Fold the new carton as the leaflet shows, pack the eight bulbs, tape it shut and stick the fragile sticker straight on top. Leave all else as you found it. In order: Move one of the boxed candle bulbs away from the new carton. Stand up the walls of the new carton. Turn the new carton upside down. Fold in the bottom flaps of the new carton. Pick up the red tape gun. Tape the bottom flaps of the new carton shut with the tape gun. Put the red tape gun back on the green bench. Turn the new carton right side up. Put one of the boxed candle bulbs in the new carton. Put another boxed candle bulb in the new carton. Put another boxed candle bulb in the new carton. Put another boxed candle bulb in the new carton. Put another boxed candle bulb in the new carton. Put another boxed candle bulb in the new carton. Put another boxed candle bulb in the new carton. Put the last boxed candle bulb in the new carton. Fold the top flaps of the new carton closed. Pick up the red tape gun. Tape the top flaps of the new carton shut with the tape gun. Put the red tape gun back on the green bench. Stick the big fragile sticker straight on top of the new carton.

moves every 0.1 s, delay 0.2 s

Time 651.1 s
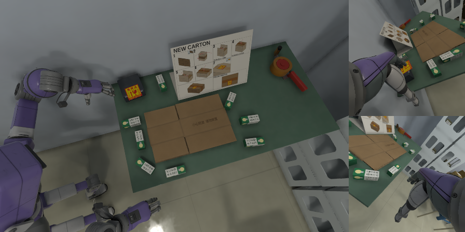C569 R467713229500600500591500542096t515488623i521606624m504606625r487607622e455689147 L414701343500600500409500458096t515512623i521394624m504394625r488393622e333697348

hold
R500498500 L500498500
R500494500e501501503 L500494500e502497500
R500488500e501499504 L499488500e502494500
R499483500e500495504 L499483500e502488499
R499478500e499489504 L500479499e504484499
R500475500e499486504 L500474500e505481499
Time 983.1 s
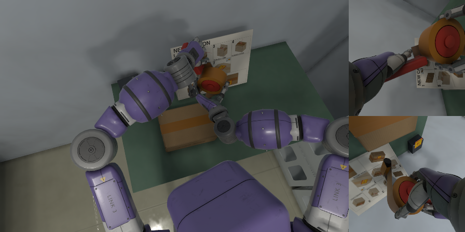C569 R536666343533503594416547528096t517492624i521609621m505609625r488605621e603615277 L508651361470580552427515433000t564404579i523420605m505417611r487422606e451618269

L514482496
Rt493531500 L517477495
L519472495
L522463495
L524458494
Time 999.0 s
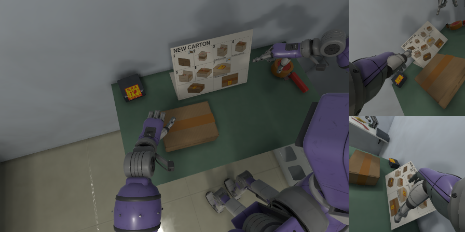C569 R596674370480598506407479529072t515488623i515606624m506544577r490541568e693640327 L484674297502598521488521403000t564404580i523419605m505416611r487422606e484639190

Lt497496497i502463508m500468509r498479508
Lt495495497i503450496m499447501r497454505
Lt495495496i502461489m499448490r497448496
Lt495496497i501478487m499467485r497460487
Lt496497498i500491492m500486489r498478486
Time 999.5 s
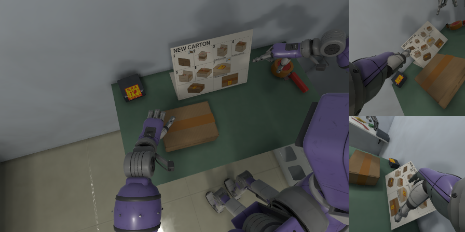C569 R596674370480598506407479529072t515488623i515606624m506544574r490540567e693640327 L484674297502598521488521403012t561400577i526373610m505372619r485388615e484639190

Li500494494m500493493r499490491
Lr500495495
hold
B500503498
B500506496
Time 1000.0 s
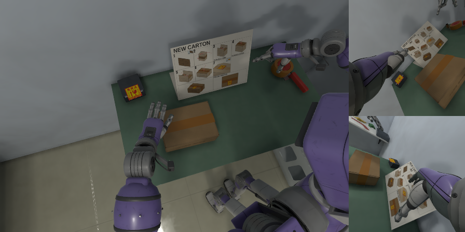C569 R596674370480598506407479529072t515488623i515606624m506544574r490540567e693640327 L484674297502598521488521403029t556396574i526357597m504347602r482355598e484639190

B501509494
B501512493
B501515490
B501518488
B502520486
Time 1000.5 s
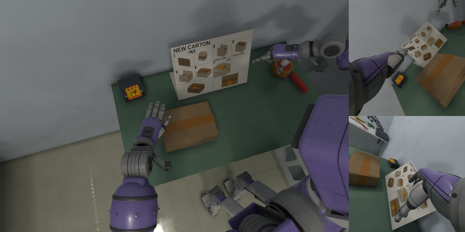C569 R595674368480598506407479530072t515488623i515606624m506544574r490540567e691640322 L482674297503598520486521403029t556396574i526357597m504347602r482355597e479639190

B502523485
B502525484
B502528482
B502530480
B503532479
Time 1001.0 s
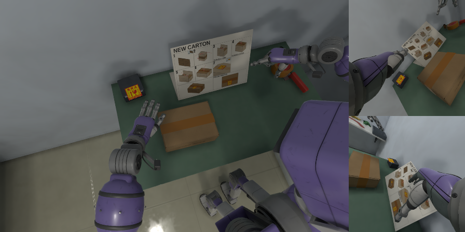C569 R592674363480598507409479535072t515488623i515606624m506544574r490540567e685640312 L475674298504598520481521404029t556396574i526357597m504347602r482355597e466639192

B503534478
B503536476
B503538475
B503539475
B504540474
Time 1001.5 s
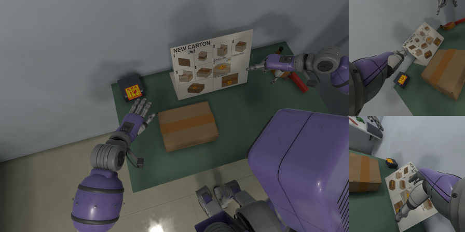C569 R587674356481598509412479543072t515488623i515606624m506544574r490540567e675640297 L465674300505598520473521406029t556396574i526357597m504347602r482355597e447639196

B504540474
B504541473
B503541473
B503542472
B504542472
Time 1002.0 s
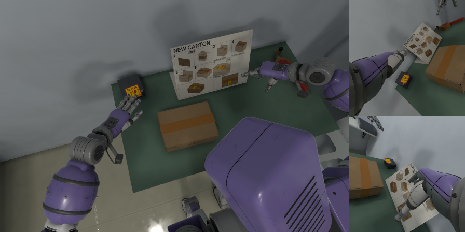C569 R580674348482598511416479551072t515488623i515606624m506544574r490540567e662640280 L453674304507598519465521409029t556396574i526357597m504347602r482355597e425639201

B504541473
B504541473
B503540474
B503539474
B503539475
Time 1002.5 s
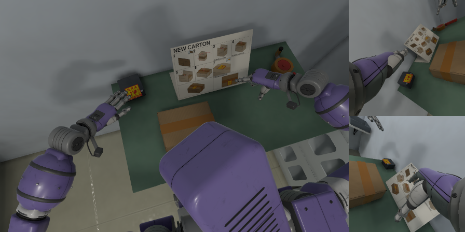C569 R572674340483598512422479559072t515488623i515606624m506544574r490540567e647640265 L442674309509598518456521413029t556396574i526357597m504347602r482355597e404639210

B503537476
B503536477
B503532479
B503531480
B503529481
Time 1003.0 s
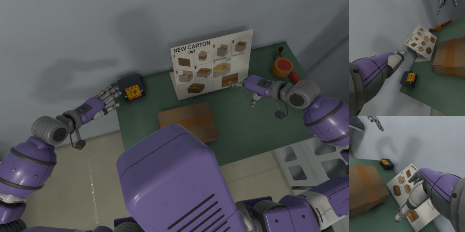C569 R564674334484598514427479565072t515488623i515606624m506544574r490540567e633640253 L431674314511598518448521417029t556396574i526357597m504347602r482355597e386639218

B502527482
B502525483
B501521486
B501519488
B501516490
